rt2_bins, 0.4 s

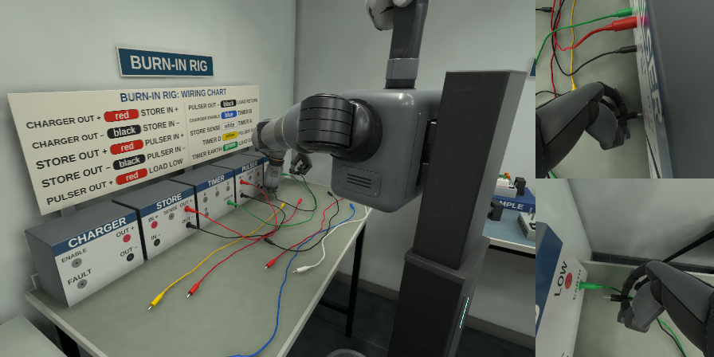R 628 -309 57, 28 43 -86, -12 -87 -48, 0, tips 17 34 108, 25 55 109, 6 45 63, -14 43 56. L 628 -129 30, 53 -33 -78, 50 -62 61, 0, tips 17 -42 107, 25 -62 108, 6 -45 64, -13 -42 57. Base. Camera -243 677 495, 69 -64 -33, -68 -73 0

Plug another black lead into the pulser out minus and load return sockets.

0 128 128 128 128 128 128 255 128 128 128 128 128 128 128 128 128 128 128 128 135 134 134 86 147 121 254 129 123 124 128 134 123 128 128 128 128 127 128 128 128 128
